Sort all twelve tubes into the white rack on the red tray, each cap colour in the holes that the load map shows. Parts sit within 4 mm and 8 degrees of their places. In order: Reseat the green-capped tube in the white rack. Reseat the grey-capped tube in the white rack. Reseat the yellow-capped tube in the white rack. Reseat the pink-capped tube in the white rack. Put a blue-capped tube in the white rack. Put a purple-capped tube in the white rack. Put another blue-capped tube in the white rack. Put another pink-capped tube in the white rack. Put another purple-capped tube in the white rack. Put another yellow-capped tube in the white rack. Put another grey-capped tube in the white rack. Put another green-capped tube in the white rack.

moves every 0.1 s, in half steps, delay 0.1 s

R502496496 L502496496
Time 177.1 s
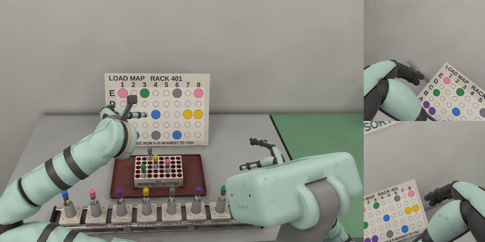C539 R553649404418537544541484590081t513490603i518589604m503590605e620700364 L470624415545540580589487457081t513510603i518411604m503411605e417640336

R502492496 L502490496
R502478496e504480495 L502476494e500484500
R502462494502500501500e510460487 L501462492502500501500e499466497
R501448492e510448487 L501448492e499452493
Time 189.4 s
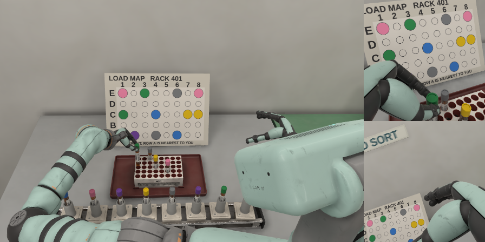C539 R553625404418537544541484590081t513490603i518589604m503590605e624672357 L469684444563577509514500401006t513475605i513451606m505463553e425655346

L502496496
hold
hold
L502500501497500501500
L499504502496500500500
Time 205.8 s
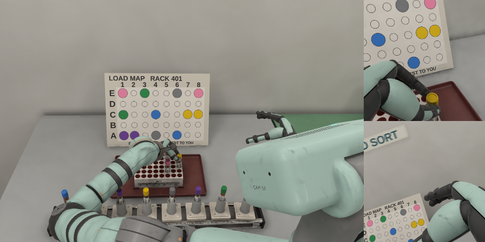C539 R553625404418537544541484590081t513490603i518589604m503590605e624672357 L506696447564576507514498401006t513475605i513451606m506463553e440667358

L501500498t500501500i500499500
Lt500502500i500499500
Lt501502500i500498500
L502492496t500503500i499497500
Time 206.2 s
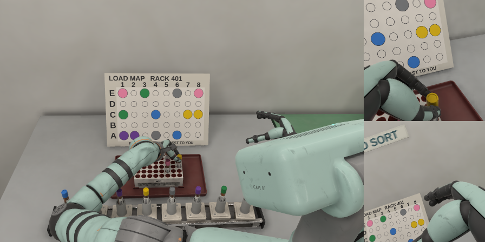C539 R553625404418537544541484590081t513490603i518589604m503590605e624672357 L506697447564576507514498401008t512477605i513450606m506463553e440668358

L502474496t500507500i499490499m500500502
L500456496t500509500i500487499m500502504
L486452487t500506500i500490499m500501506
L473460477503500499500t500502500m500500505
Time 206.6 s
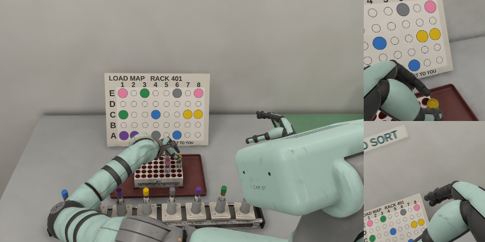C539 R553625404418537544541484590081t513490603i518589604m503590605e624672357 L506692447564576508514498401018t513483605i512442606m506463555e439665359

L460484472m500499505e469492465
L457506468503500499500
L472520479
L490524489
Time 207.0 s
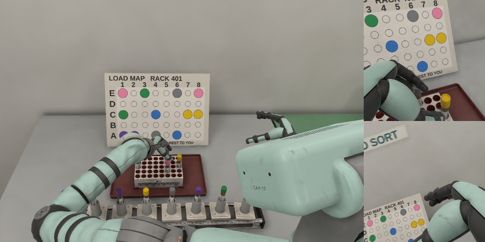C539 R553625404418537544541484590081t513490603i518589604m503590605e624672357 L497689441564576509515500401023t513485605i513436605m506463561e432663352

L500516496
L503502499
hold
hold
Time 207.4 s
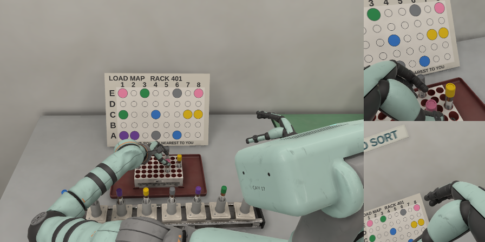C539 R553625404418537544541484590081t513490603i518589604m503590605e624672357 L496693440565576509514500401023t513485605i513436605m506463562e432664350

L502512496t500496500i500502500
L501528498t500494500i500505500
L501520498t500494500
Lt500495500i500504500
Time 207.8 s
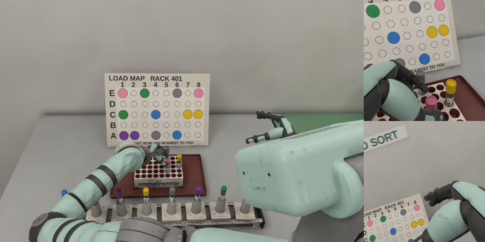C539 R553625404418537544541484590081t513490603i518589604m503590605e624672357 L496696440564576509514500401019t513482605i513438605m506463562e433665349

Lt500495500i500504500
Lt500495500i500504500
Lt500495500i500504500
Lt500495500i500504500
